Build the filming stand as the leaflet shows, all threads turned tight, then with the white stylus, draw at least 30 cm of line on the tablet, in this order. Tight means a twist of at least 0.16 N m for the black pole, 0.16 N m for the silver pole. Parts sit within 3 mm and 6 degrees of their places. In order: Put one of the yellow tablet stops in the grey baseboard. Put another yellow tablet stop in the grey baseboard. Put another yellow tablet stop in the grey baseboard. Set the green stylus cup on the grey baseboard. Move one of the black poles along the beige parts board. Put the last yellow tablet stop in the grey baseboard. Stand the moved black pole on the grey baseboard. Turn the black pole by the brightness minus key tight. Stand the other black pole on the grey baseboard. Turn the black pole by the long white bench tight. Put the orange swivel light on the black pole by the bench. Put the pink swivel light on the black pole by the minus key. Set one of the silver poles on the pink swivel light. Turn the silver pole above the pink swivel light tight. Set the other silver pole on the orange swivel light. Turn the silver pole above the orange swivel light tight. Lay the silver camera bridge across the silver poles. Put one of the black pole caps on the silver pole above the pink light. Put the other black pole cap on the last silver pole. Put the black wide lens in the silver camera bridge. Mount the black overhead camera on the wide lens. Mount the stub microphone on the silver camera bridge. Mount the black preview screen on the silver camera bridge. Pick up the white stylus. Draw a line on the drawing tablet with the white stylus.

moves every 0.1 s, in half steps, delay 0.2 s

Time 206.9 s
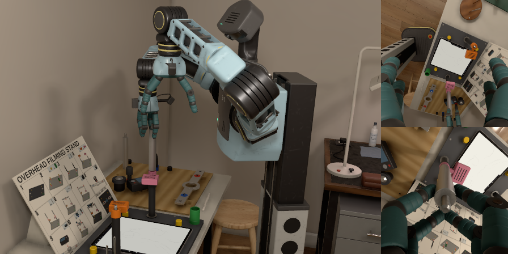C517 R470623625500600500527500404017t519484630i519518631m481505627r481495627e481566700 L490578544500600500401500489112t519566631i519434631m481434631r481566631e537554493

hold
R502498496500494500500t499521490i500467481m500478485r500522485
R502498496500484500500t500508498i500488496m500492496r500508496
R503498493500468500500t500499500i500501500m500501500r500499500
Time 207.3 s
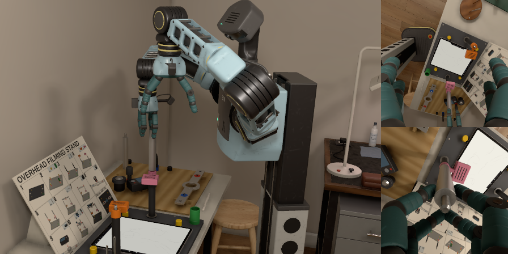C517 R470623625500600500524500403017t519484630i519518631m481505627r481495627e481566700 L490578544500600500401500489112t519566631i519434631m481434631r481566631e537554493

R504498491500450500500t500497500i500503500m500503500r500497500
R509500487500420500500t500496500i500505500m500505500r500495500
R513500487500392500500t500491500i500510500m500515502r500486502e491508489
R519500488498374501500t500490500i500507500m500516503r500484503
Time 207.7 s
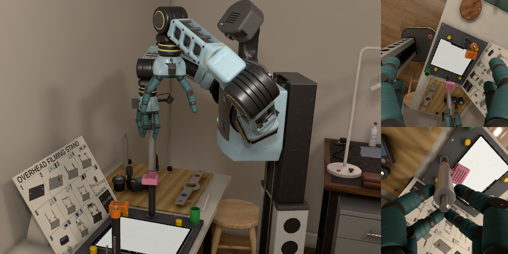C517 R470623624500600500544500410023t519481631i519520631m481507627r481492627e480567700 L490578544500600500401500489112t519566631i519434631m481434631r481566631e537554493

R521498489498366501500t500494500i500503500m500514503r500486503
R525498494500364500500t500499500m500509502r500491502
R523500499500364500500
R524500504500364500500r500497501
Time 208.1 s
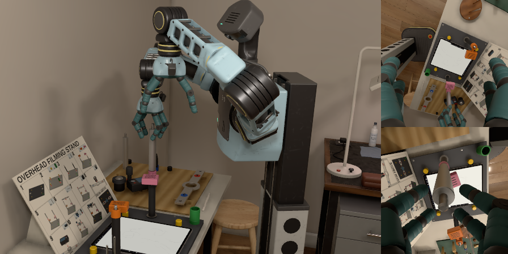C517 R472623621500600500589500455039t519472631i519527631m481521630r481479630e479569698 L490578544500600500401500489112t519566631i519434631m481434631r481566631e537554492

R521500508500364500500e499512506
R521500510500364500500
R519500514500366500500m500501500
R516500518500366500500
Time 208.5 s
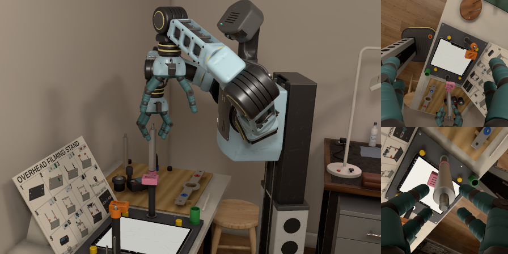C517 R476623622500600500589500545037t519473631i519526631m481526631r481474631e478572698 L490578544500600500401500489112t519566631i519434631m481434631r481566631e537554492

R511498521498366501500
R508500523500364500500
R505500523500364500500
R500500522500364500500e506518517
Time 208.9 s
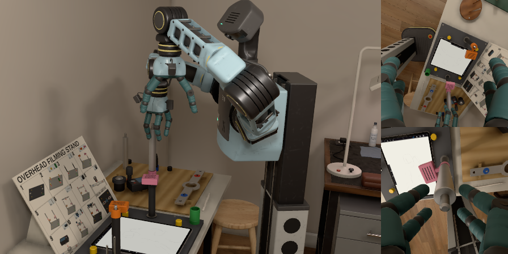C517 R479623624500600500529500596037t519473631i519526631m481526631r481474631e478575700 L490578544500600500401500489112t519566631i519434631m481434631r481566631e537554492

R495500522500364500500e508514516
R491498520500364500500
R487498518500364500500
R484498512500364500500
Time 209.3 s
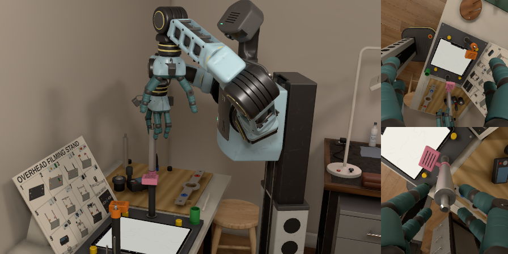C517 R479623628500600500458500591037t519473631i519526631m481526631r481474631e479579703 L490578544500600500401500489112t519566631i519434631m481434631r481566631e537554492

R482500509500364500500
R482500505500364500500e498512501
R482500502500372500500
R487500501498410501500
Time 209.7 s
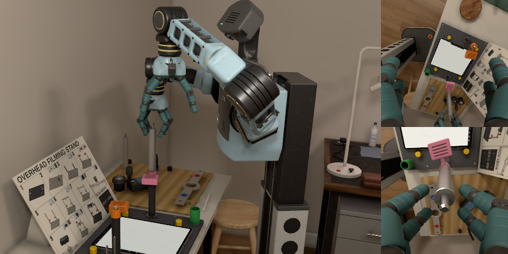C517 R476623630500600500405500531037t519473631i519526631m481526631r481474631e480582705 L490578544500600500401500489112t519566631i519434631m481434631r481566631e537554492

hold
hold
R503498501501498502500
hold
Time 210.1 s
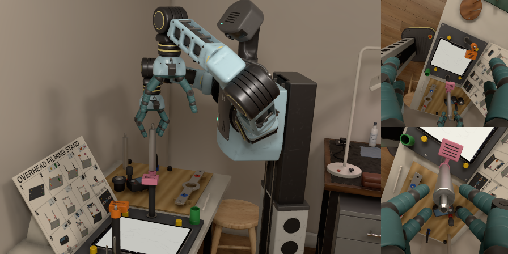C517 R473623630500600499404500472037t519473631i519526631m481526631r481474631e480584705 L490578544500600500401500489112t519566631i519434631m481434631r481566631e537554492

hold
Rt499506500i500494500m500495500r500506500
Rt499512500i500488500m500489500r500512500
R504500502500504500500t500512500i500488500m500488500r500512500
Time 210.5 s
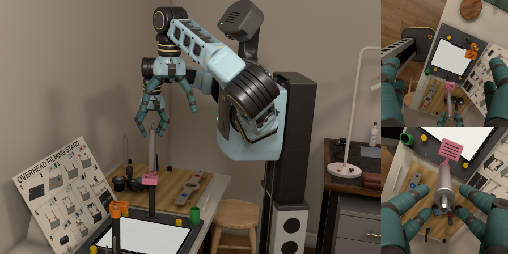C517 R473623630500600500404500472037t519473631i519526631m481526631r481474631e479583705 L490578544500600500401500489112t519566631i519434631m481434631r481566631e537554492

R504500502500510500500t500503499i500496499m500496499r500505499
R507498503500526500500t500511495i500482492m500483493r500517492
R508500502500546500500t500521489i500466481m500470483r500530482
R514498500500578500500t500528485i500459472m500464475r500537474
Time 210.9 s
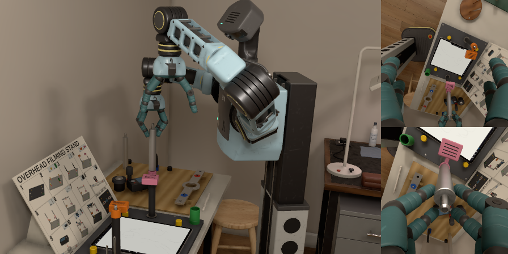C517 R473623630500600500403500474021t519482631i519519632m481517631r481484631e479583705 L490578544500600500401500489112t519566631i519434631m481434631r481566631e537554492

R521498499500608500500i500460473m500474481r500526480
R524498497500626500500t500528485i500459472m500473481r500527480e502482499
R522498493498634501500i500459473r500526481e502480499
R519498488498636501500e500478496
